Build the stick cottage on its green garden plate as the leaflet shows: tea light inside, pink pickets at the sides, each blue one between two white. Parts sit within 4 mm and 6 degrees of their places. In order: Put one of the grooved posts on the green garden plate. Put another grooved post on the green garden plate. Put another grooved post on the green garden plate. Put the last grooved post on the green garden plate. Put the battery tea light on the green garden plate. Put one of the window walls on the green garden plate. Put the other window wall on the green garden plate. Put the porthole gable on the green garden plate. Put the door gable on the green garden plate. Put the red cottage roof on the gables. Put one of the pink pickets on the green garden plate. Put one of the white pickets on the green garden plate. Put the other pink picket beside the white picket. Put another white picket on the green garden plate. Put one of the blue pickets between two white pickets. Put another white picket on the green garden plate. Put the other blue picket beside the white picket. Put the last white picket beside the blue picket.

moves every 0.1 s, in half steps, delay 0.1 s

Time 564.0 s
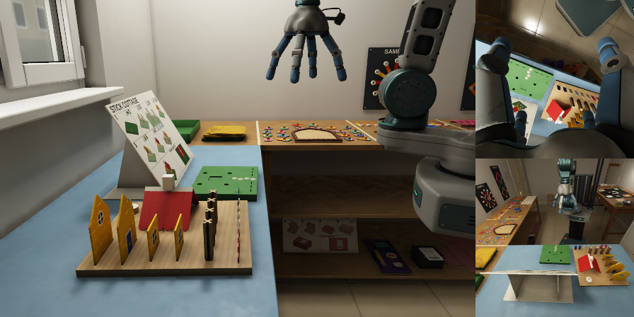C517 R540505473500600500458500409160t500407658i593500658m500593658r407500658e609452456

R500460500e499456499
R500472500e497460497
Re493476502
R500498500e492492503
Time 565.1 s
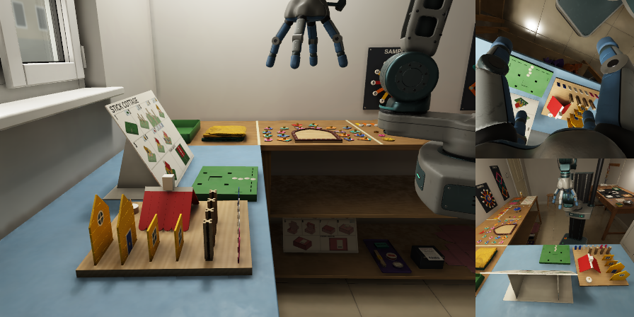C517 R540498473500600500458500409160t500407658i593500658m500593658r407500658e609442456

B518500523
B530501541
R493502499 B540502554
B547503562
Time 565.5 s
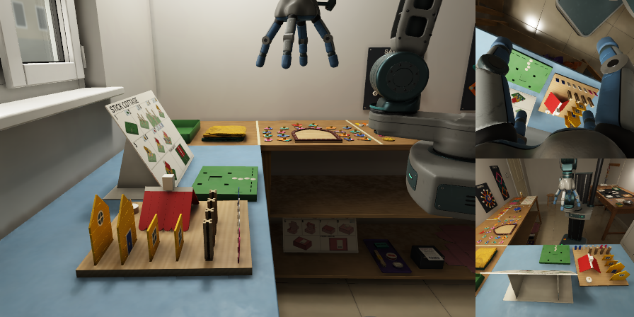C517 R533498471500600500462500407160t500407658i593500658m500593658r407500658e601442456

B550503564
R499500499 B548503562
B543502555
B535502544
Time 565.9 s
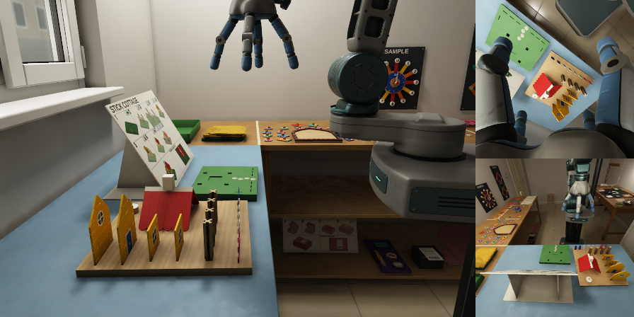C517 R503498453500600500483500401160t500407658i593500658m500593658r407500658e575442454

R503498503 B524501530
B511501513
R504498504
hold
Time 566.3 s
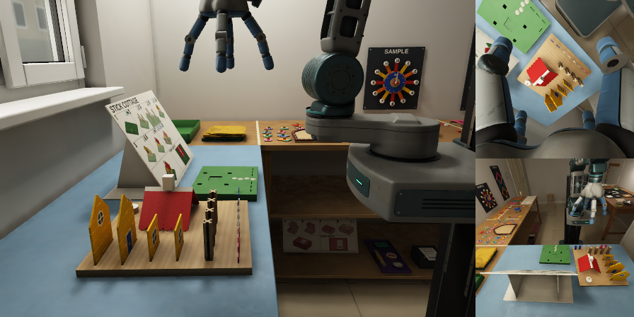C517 R491498443500600500493500400160t500407658i593500658m500593658r407500658e562442451

hold
hold
hold
B500500500
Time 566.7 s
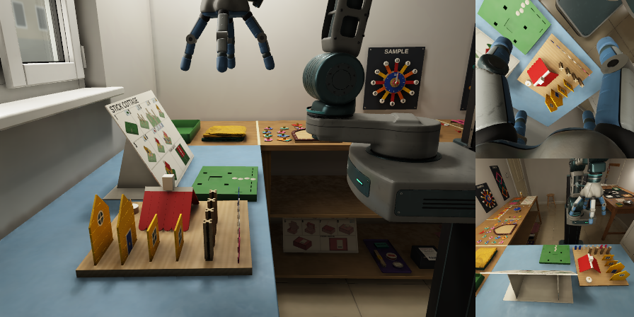C517 R491498443500600500493500400160t500407658i593500658m500593658r407500658e562442451

Ri504500498r496500498
Ri513500494r487500493
Ri519500489r481500489
Ri521500488r479500488
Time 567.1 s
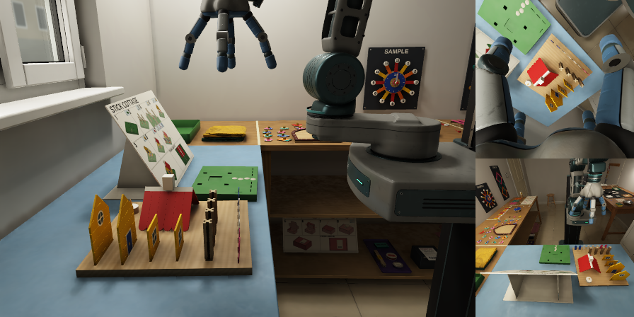C517 R491498443500600500493500400160t500407658i600500655m500593658r400500654e562442451

Rr483500489
Ri512500491r489500492
Ri509500492r492500493
hold
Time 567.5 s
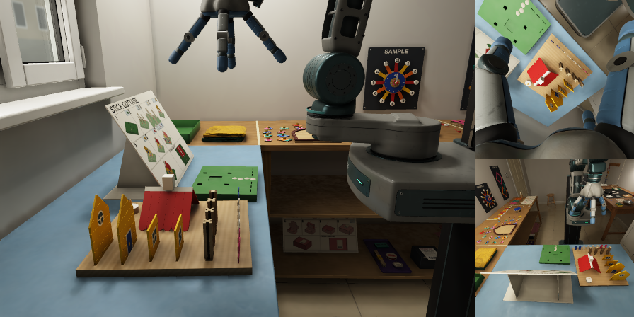C517 R491498443500600500493500400160t500407658i619500643m500593658r380500642e562442451

hold
R497502497500502500500
R491510486500510500500
R480522469500522497500
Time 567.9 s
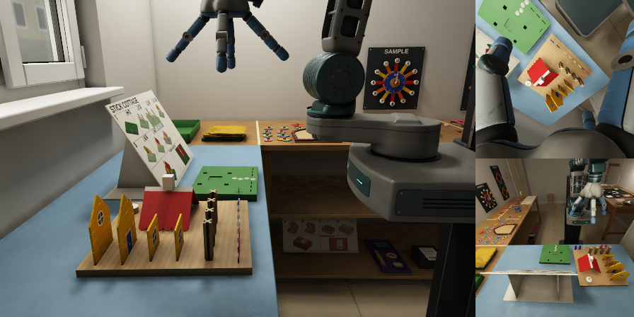C517 R491499443500600500491500400160t500407658i624500638m500593658r376500638e562442451

R472536451501534496500
R463548433503546497500
R463560419505556497500
R466570409507562498500
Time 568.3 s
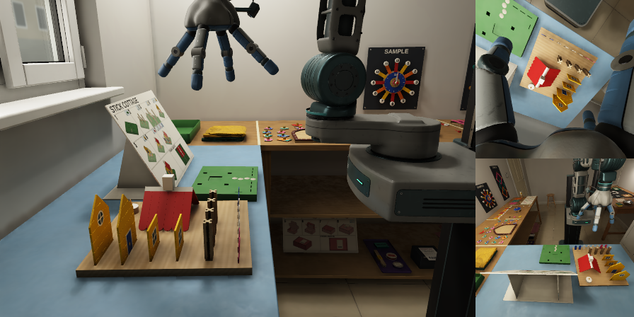C517 R485506434503600501468501405160t500407658i624500638m500593658r376500638e555442446

R471580403513568501500e447502424
R478584401516572503500e449504412
R488588402519572506500e456506408
R500586409520570510500e465510407
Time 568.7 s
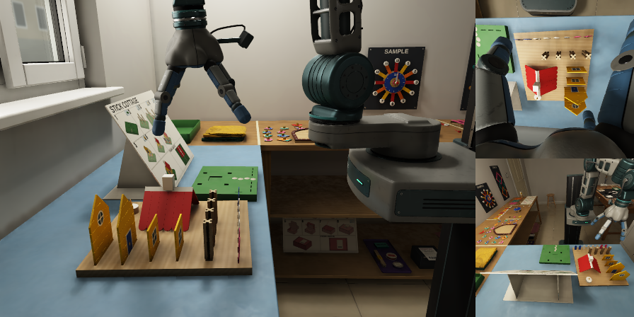C517 R478525411506599509422510438160t500407658i624500638m500593658r376500638e542442430

R509580420519564514500e476512409
R516572431519556517500e485512414
R518560444519548517500e490512424
R516548458515538516500e495512437
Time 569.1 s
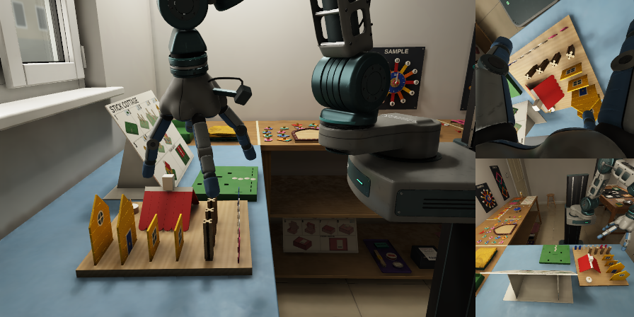C517 R480541395503597522402508481160t500407658i624500638m500593658r376500638e535445411

R514536472509528514500e501510453
R510522482506516508500
R505510491503506505500
hold
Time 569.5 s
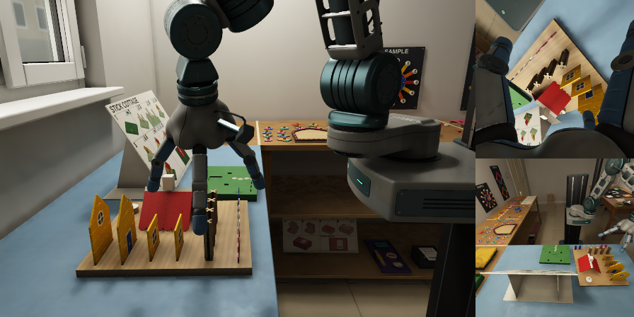C517 R483548389500596529400501499160t500407658i624500638m500593658r376500638e534447400

hold
hold
Rt500501500m500499500
R500502500t500512500m500488500
R500506500
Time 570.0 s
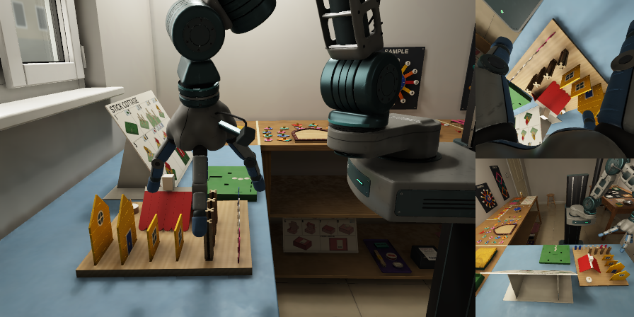C517 R483548389499596529400500499160t500408658i624500638m500592658r376500638e535447399

R500508500t500511500m500489500
R500508500t500511499m500490499
R501508501t500511500m500489500
R501510501t500511500m500489500
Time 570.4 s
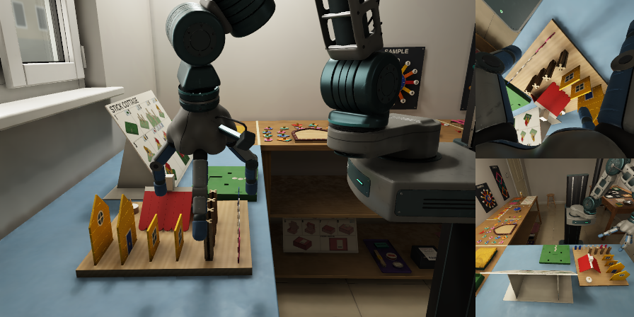C517 R483550389499596529400500499134t500424658i624500638m500578658r376500638e534447399

R500514500t500512500m500489500
R499518499t500511500m500489500
R500522500t500511500m500489500
R500522500499500499500t500512500m500489500
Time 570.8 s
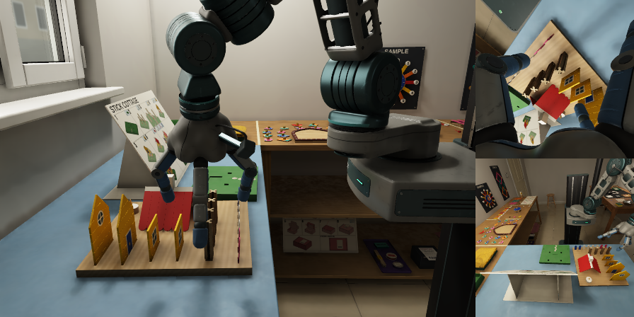C517 R483553389500596529400500499107t500438658i624500638m500565658r376500638e533448398

R499520501t500512500m500489500
R499520501t500512500m500488500
R500516500t500512500m500488500
R500510500t500512500m500488500
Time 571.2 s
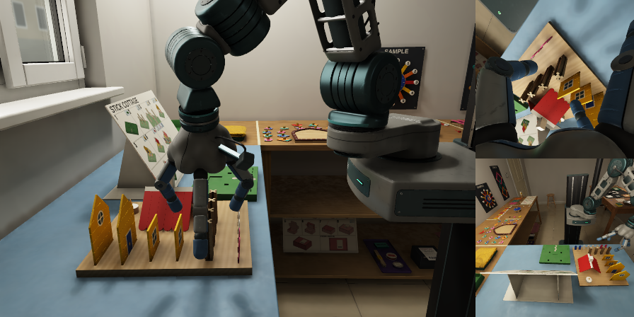C517 R483558389500596529400500499080t500452658i624500638m500552658r376500638e530449397

R501508501t500513500m500487500
R501508501t500513500m500487500
R500508500t500512500m500487500
R499506499t500506500m500487500
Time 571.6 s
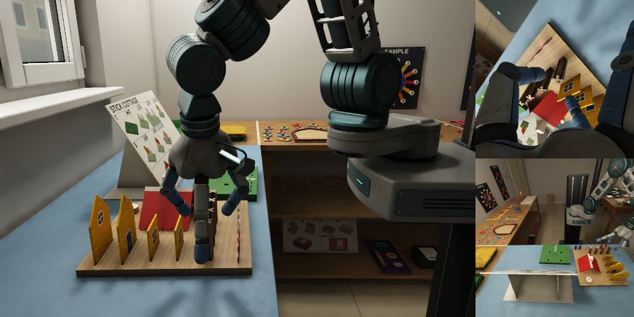C517 R483560389500596529400500499050t500468658i624500638m500537658r376500638e529450396

R499504499t500504498m500494498
R500502500t500513494i497500502m500481492r503500503
Rt500505498i499500500m500493497r501500500
Rt500509497i496500503m500484494r503500503
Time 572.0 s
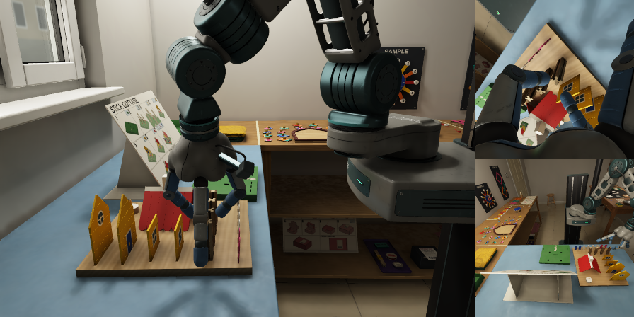C517 R483561389500596529400500499024t500479654i623500639m500522654r377500639e529450396

Rt500494503i502500499m500506503r498500498
Rt500505498i500500501m500491497r501500500
Rt500495503i502500498m500507505r498500498
Rt500505498i498500502m500493497r501500501
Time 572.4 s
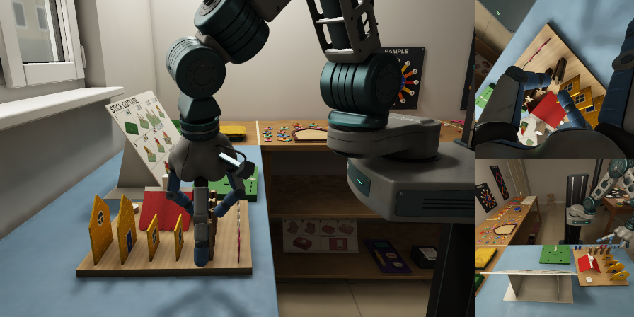C517 R483561389500596529400500499020t500479655i623500639m500519654r377500639e529450396

Rt500494503i501500499m500507504r498500499
Rt500497502
hold
hold
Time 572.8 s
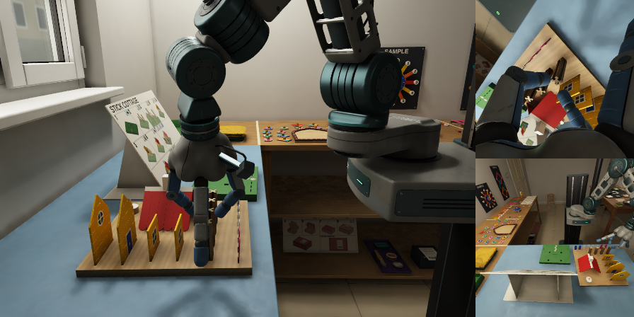C517 R483561389500596529400500499025t500477657i623500639m500521657r376500638e529450396

hold
R500512500
R500524500
R500530500
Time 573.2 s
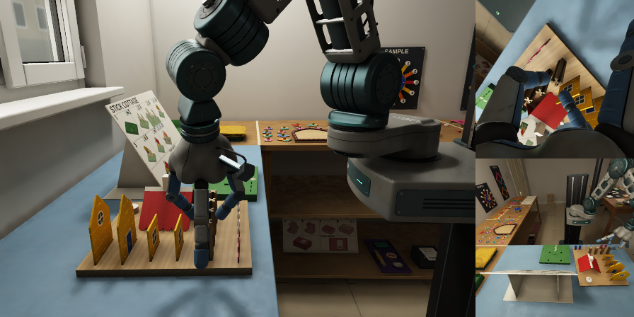C517 R483562389500596529400500499027t500477657i624500639m500523657r376500638e528451396

R500528500
R500518500501500501500
hold
R500500500
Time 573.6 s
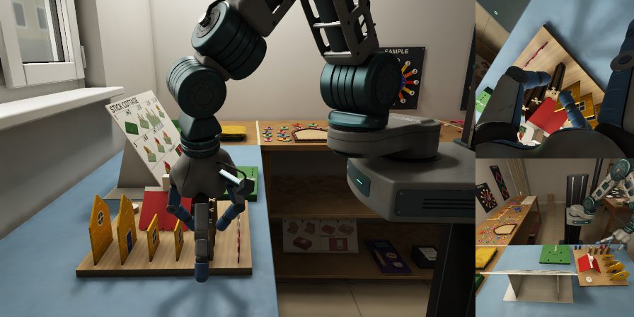C517 R483567389500596530400500499027t500477657i624500639m500523657r376500638e526453394

Rt500505500m500495500
hold
Rt500505500m500495500
Rt500505500m500495500
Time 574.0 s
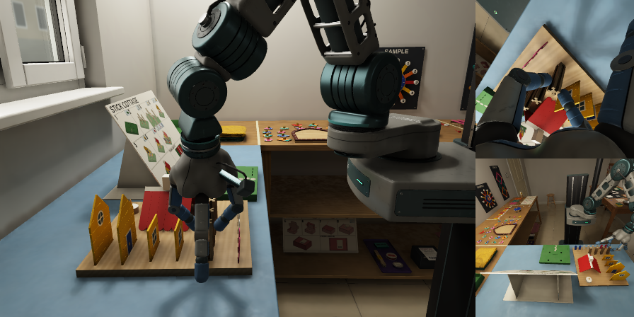C517 R483567389500596530400500499019t500481658i624500639m500519657r376500638e526453393

Rt500505500m500495500
Rt500505500m500495500
Rt500503498m500495497
Rt500510494i498500502m500484491r503500502
Rt500517489i494500505m500474482r506500505
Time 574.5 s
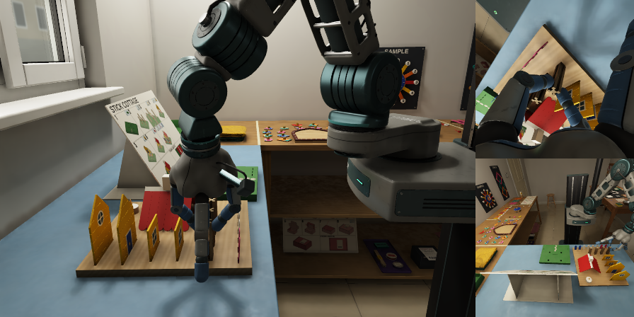C517 R483567389500596530400500499012t500485658i624500639m500516658r376500638e526453394

Rt500518488i493500506m500472481r507500506
R500496500i493500506r507500505
R501484499t500517490i493500505r507500505
R499468501i493500505r507500505
